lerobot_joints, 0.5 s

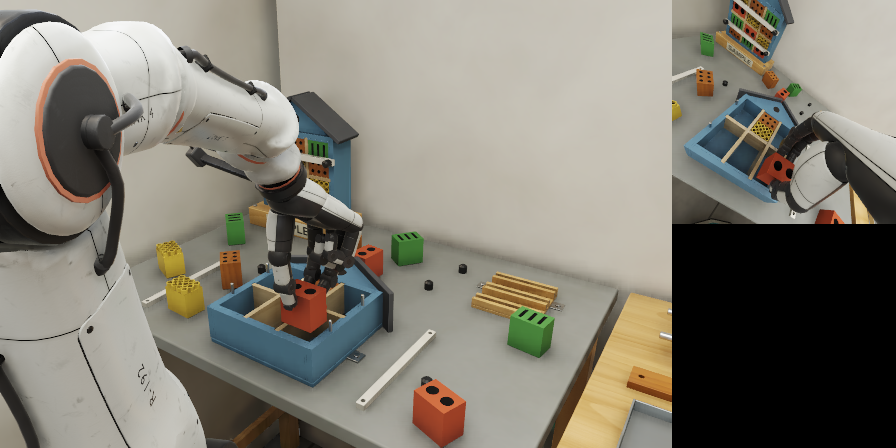R joints -37 -21 130 -32 52 22, 403 232 957, -12 -2 -99, 97 19 -12, 36, tips 21 38 176, 33 95 178, 8 95 177, -15 61 79, -31 60 73. Torso joints 392. Base. Camera -73 -354 1384, 63 67 -39, 73 -69 -2
{"j1.pos": -37.4, "j2.pos": -20.9, "j3.pos": 129.6, "j4.pos": -31.6, "j5.pos": 52.5, "j6.pos": 22.2, "grip.pos": 26, "thumb_x.pos": 20.9, "thumb_y.pos": 38.3, "thumb_z.pos": 176.2, "index_x.pos": 33.1, "index_y.pos": 95.2, "index_z.pos": 177.6, "middle_x.pos": 8.4, "middle_y.pos": 95.4, "middle_z.pos": 177.5, "ring_x.pos": -14.8, "ring_y.pos": 60.9, "ring_z.pos": 79.4, "little_x.pos": -31.3, "little_y.pos": 59.8, "little_z.pos": 72.5, "t1.pos": 392.3, "forward.pos": 0.0, "left.pos": 0.0, "turn_left.pos": 0.0}

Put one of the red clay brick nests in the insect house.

{"j1.pos": -37.6, "j2.pos": -20.9, "j3.pos": 130.4, "j4.pos": -32.1, "j5.pos": 51.2, "j6.pos": 23.6, "grip.pos": 16, "thumb_x.pos": 22.3, "thumb_y.pos": 50.8, "thumb_z.pos": 173.5, "index_x.pos": 32.4, "index_y.pos": 88.6, "index_z.pos": 176.0, "middle_x.pos": 8.2, "middle_y.pos": 88.8, "middle_z.pos": 175.3, "ring_x.pos": -14.3, "ring_y.pos": 60.6, "ring_z.pos": 79.3, "little_x.pos": -30.7, "little_y.pos": 59.7, "little_z.pos": 72.6, "t1.pos": 392.4, "forward.pos": -0.2, "left.pos": -0.1, "turn_left.pos": 0.0}
